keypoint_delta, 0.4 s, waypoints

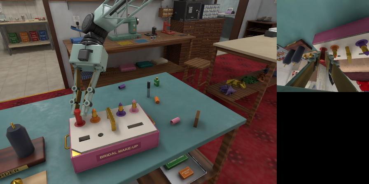R -210 350 475, -10 71 -69, 99 1 -14, 20. Camera 478, 0 50 86, 100 0 0

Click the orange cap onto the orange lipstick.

R500500499485502504515501500
